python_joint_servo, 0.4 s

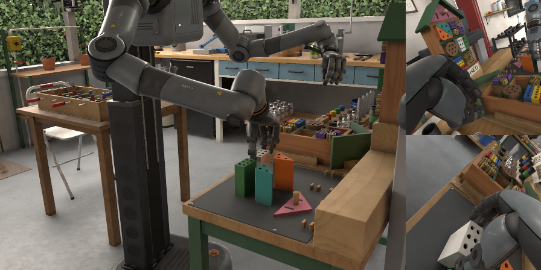R joints 6 55 -21 83 -85 66 96, 453 -272 88, 0 1 -100, 20 98 1, 65, tips 17 6 124, 27 88 125, 6 87 125, -13 40 66. L joints 18 33 0 89 93 -79 -44, 570 203 211, -7 -53 -85, -52 74 -42, 10, tips 17 -34 123, 25 -60 124, 6 -60 125, -14 -60 121. Torso joints 785. Base. Camera 702 -1224 441, -38 88 -29, 92 39 -3
right.servo_j([0.097, 0.957, -0.372, 1.456, -1.489, 1.145, 1.673])
right.gripper.move(0.065)
right.move_thumb(0.017, 0.006, 0.124)
right.move_index(0.027, 0.088, 0.125)
right.move_middle(0.006, 0.087, 0.125)
right.move_ring(-0.013, 0.040, 0.066)
left.servo_j([0.317, 0.569, 0.001, 1.551, 1.616, -1.371, -0.773])
left.gripper.move(0.010)
left.move_thumb(0.017, -0.034, 0.123)
left.move_index(0.025, -0.060, 0.124)
left.move_middle(0.006, -0.060, 0.125)
left.move_ring(-0.014, -0.060, 0.121)
torso.move(0.785)
base.move(0.000, 0.000, 0.000)

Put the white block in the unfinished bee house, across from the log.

right.servo_j([0.095, 0.957, -0.372, 1.456, -1.490, 1.143, 1.672])
right.gripper.move(0.056)
right.move_thumb(0.017, 0.011, 0.124)
right.move_index(0.027, 0.084, 0.125)
right.move_middle(0.006, 0.082, 0.125)
left.move_thumb(0.016, -0.034, 0.124)
left.move_index(0.024, -0.060, 0.125)
